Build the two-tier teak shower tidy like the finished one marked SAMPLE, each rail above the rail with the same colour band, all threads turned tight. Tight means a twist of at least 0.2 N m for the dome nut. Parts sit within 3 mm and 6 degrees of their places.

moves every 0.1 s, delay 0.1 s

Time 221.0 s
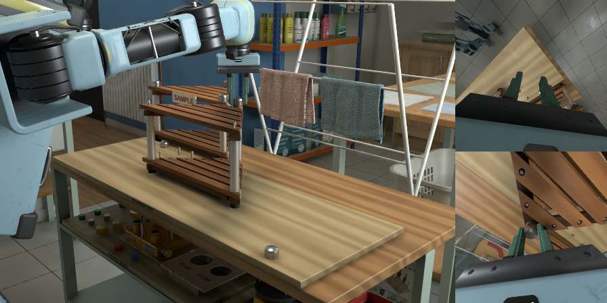C516 R505573606501600499400501495026e486519531 L392561654501600499521501598035e316520651

R499500500500476500510
R499500500500452500508
R500500500499444500500
R501500500499444500500
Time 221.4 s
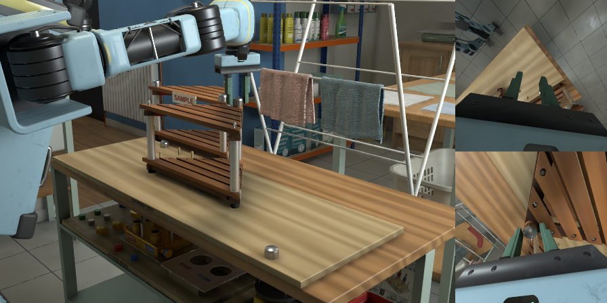C516 R505573606501600499413501451034e486519531 L392561654501600499521501598035e316520651

R500501500500444500500
R500500500500443500500
R501500500500443499500
R500500500500443499500
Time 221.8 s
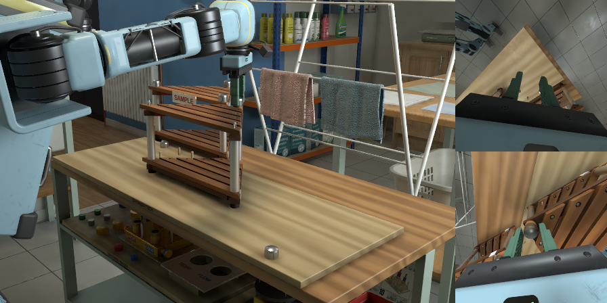C516 R505573606501600499479499402034e486520531 L392561654501600499521501598035e316520651

R500500500500444500500
R500500500499444500500
R500500500499443499500
R500500500500443500500
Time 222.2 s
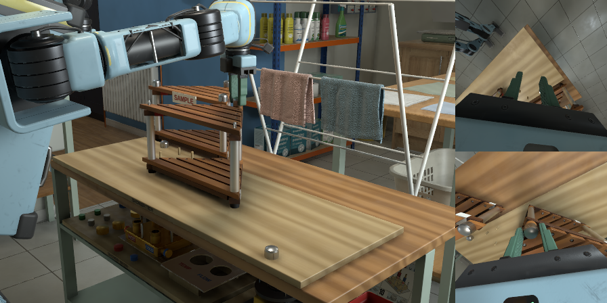C516 R505573606501600499560499420034e486521531 L392561654501600499521501598035e316520651

R500500500500443500500
R500500500500444500500
R500500500499444500500
R500500500499444499500
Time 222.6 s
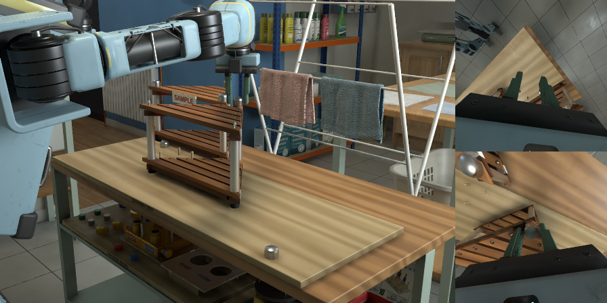C516 R505573606501600499600499493034e487521531 L392561654501600499521501598035e316520651

R500500501500444500500
R500500500500444500500
R500500500500443500500
R500500500500444500500
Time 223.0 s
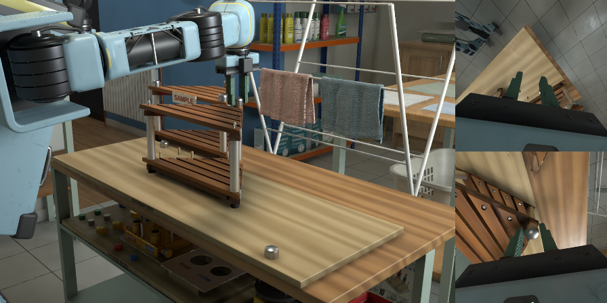C516 R505573606501600499570500571034e487522531 L392561654501600499521501598035e316520651

R500500500499445500500
R500500500499444500500
R500500500500443500500
R500500500500444500500
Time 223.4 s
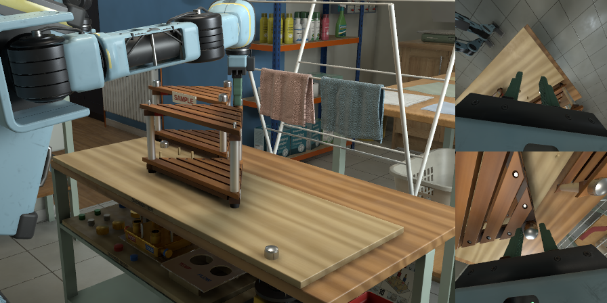C516 R505573607501600499493501600034e486522532 L392561654501600499521501598035e316520651

R500500500500447499466
R500500500500482500500
R500500500500526500500
R500500500500551500500
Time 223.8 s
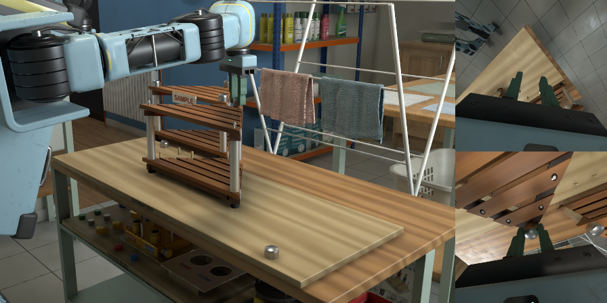C516 R505573606501600499451501587027e487523531 L392561654501600499521501598035e316520651

R500500500500557500500
R500500500500556500500e499496500
R500500500501556500500
R500500500501556500500
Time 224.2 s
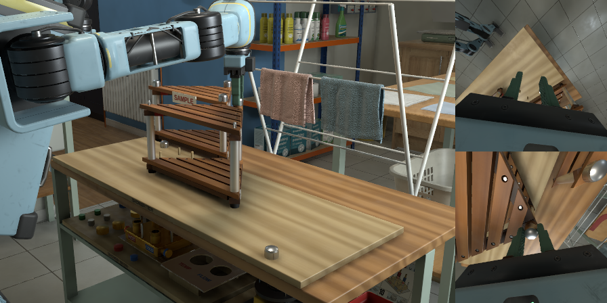C516 R505573606501600499532501595026e486522532 L392561654501600499521501598035e316520651

R500500500501557500500
R500500500501556500500
R500500500501556500500
R500500500501556500500
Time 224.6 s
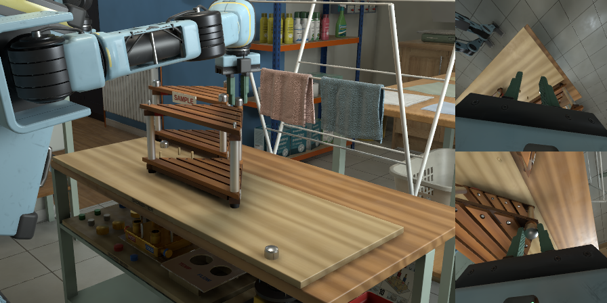C516 R505573607501600499592499538026e487521532 L392561654501600499521501598035e316520651

R500500499500557500500
R500500499500556500500
R499500499500556500500
R499500499501557500500
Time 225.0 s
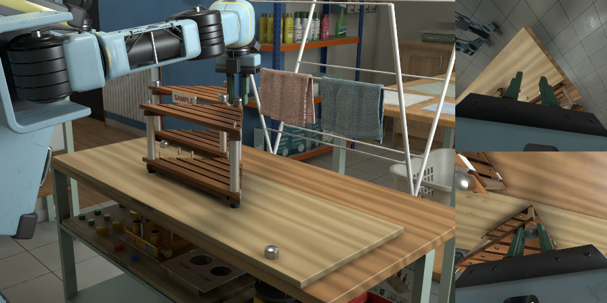C516 R505573607501600499589498455026e486521531 L392561654501600499521501598035e316520651

R499500500501556500500
R499500500500556501500
R499500500500557501500
R499500500501556501500
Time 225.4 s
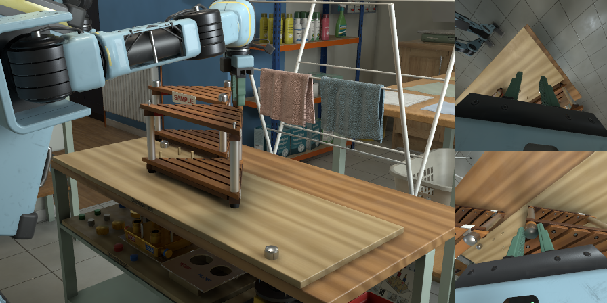C516 R506573606501600499525499403026e486521532 L392561654501600499521501598035e316520651

R499500500501556500500
R499500500501556500500e500495500
R499500500501556500500
R499500501501556500500
